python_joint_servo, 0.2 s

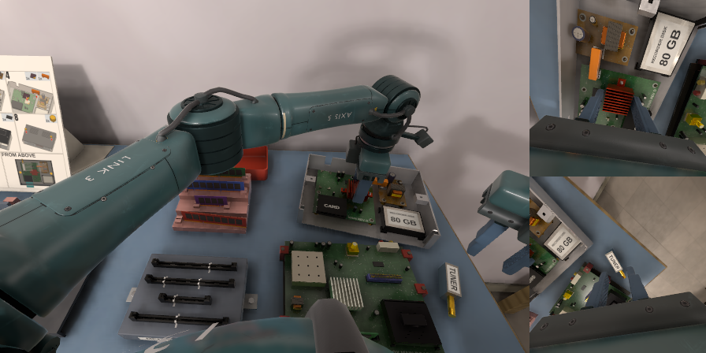R joints 120 66 -115 127 -79 85 -94, 354 -259 113, 0 0 -100, -46 -89 0, 32. L joints 86 -11 -88 49 -95 89 -31, 520 -97 44, 0 0 -100, -100 1 0, 49. Torso joints 403. Base. Camera 109 19 435, 70 17 -69, 23 -97 0
right.servo_j([2.092, 1.144, -2.003, 2.213, -1.372, 1.483, -1.646])
right.gripper.move(0.032)
left.servo_j([1.497, -0.187, -1.533, 0.850, -1.656, 1.561, -0.545])
left.gripper.move(0.049)
torso.move(0.403)
base.move(0.000, 0.000, 0.000)

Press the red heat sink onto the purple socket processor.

right.servo_j([2.091, 1.144, -2.004, 2.213, -1.374, 1.482, -1.646])
left.servo_j([1.497, -0.190, -1.534, 0.847, -1.656, 1.560, -0.546])
left.gripper.move(0.056)
